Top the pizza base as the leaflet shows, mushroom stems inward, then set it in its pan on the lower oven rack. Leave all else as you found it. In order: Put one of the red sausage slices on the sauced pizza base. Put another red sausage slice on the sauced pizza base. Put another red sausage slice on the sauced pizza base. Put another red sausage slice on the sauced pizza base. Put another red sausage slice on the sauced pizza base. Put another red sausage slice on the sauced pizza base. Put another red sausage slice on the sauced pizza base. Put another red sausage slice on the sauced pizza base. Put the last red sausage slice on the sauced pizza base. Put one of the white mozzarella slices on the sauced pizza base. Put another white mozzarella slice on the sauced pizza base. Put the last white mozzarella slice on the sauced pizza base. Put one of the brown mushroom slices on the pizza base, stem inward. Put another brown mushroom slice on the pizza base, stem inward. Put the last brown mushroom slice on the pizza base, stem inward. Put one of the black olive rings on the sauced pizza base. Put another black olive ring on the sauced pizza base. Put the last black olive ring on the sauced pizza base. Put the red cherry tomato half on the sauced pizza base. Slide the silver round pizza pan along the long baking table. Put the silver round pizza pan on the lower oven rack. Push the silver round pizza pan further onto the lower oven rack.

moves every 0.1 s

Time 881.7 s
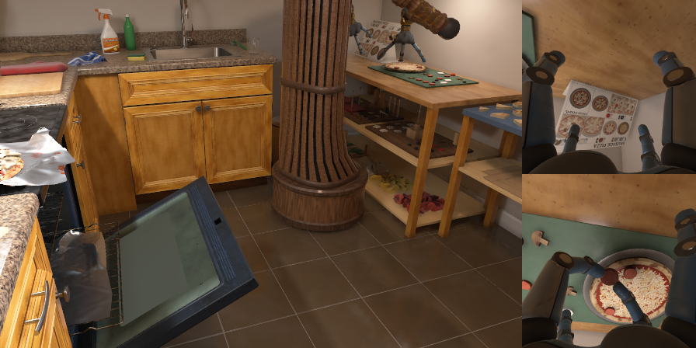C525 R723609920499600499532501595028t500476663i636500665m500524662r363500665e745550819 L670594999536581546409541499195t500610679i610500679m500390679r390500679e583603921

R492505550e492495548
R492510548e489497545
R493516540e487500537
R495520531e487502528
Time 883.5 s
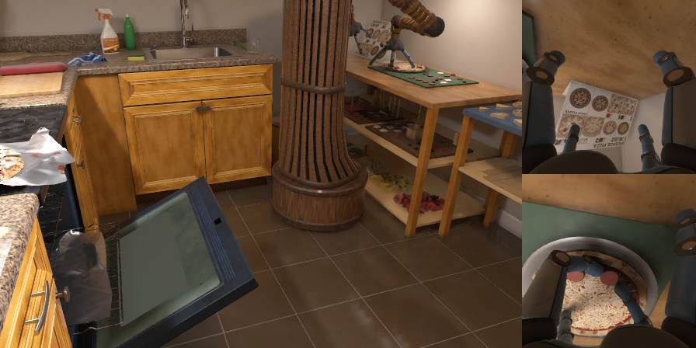C525 R720624947500600500532500595035t500473662i636500665m500527662r363500665e737551844 L670594999536581546409542499195t500610679i610500679m500390679r390500679e583603921

R500484497t500496500i501500499m500503500r499500499
R502477484i505500496m500503501r495500496
R506474470i507500495r493500495e513494475
R509479459i507500495r494500495e514497465
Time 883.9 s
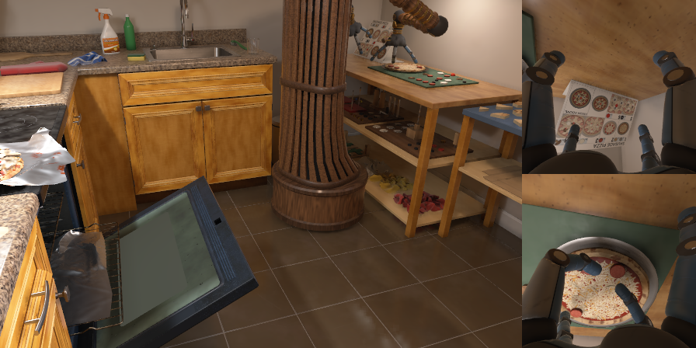C525 R721615940500600500532500595041t500469662i641500662m500530663r359500661e740549837 L670594999536581546409542499195t500610679i610500679m500390679r390500679e583602921

R510487453i505500496r496500497e512502458
R510493450r498500498e509505455
R511496450e506505454
R510498450r499500499e504504454
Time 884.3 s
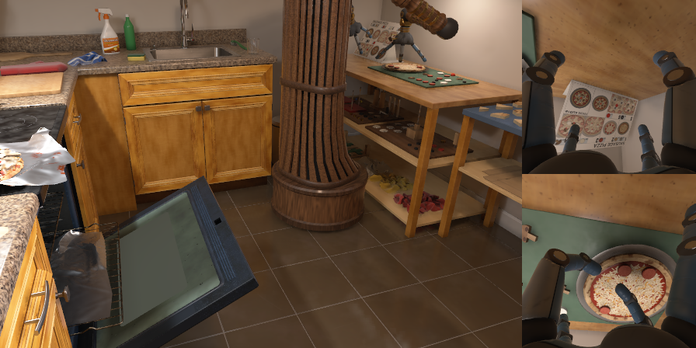C525 R725611919500600501532499595042t500469662i645500658m500530663r355500658e744551816 L670594999536581546409542499195t500610679i610500679m500390679r390500679e583602921

R510499449e502503453
R510501449e499503452
R510502450e497502452
R510503450e495501452
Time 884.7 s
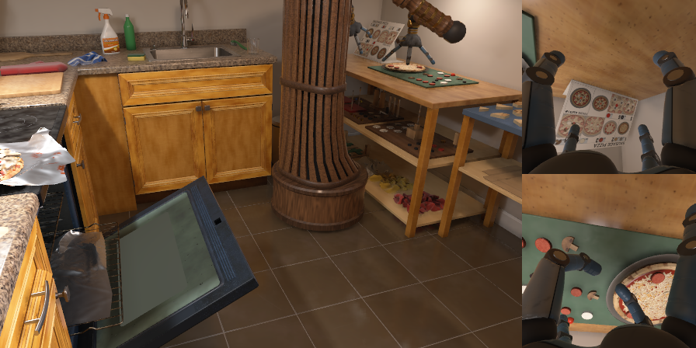C525 R729611897500600501532499595042t500469662i646500658m500530663r354500657e744552794 L670594999536581546409542499195t500610679i610500679m500390679r390500679e583602921

R510505450e492500452
R509506450e490499452
R509507451e488497453
R508508457
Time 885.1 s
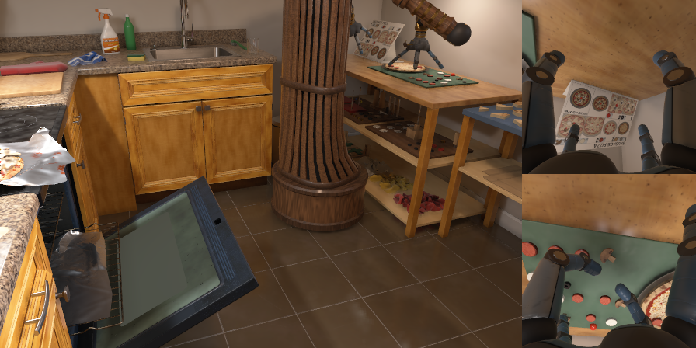C525 R734614875500600501532499595042t500469662i646500658m500530663r354500657e738552771 L670594999536581546409542499195t500610679i610500679m500390679r390500679e583603921

R507508464
R505510473
R504510481
R501507490
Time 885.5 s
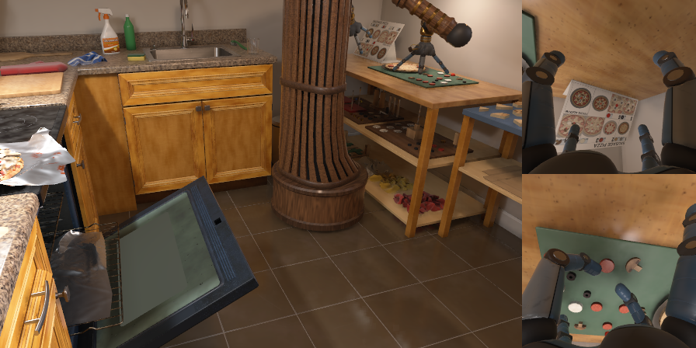C525 R736618862500600501532500595042t500469662i646500658m500530663r354500657e733552758 L670594999536581546409542499195t500610679i610500679m500390679r390500679e583602921

R499504497
hold
hold
R499499500
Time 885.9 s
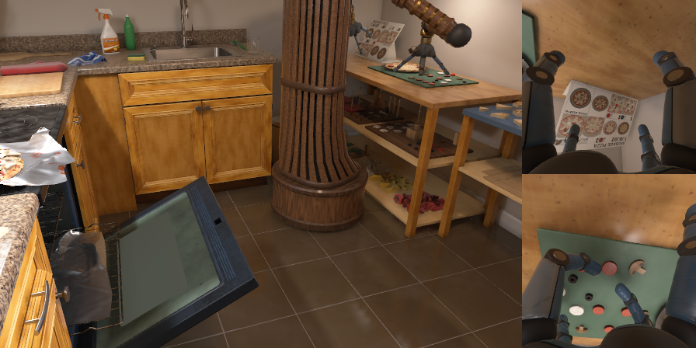C525 R736620862499600500532500595042t500469662i646500658m500530663r354500657e732552758 L670594999536581546409541499195t500610679i610500679m500390679r390500679e583602921

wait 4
R498499501
hold
hold
hold
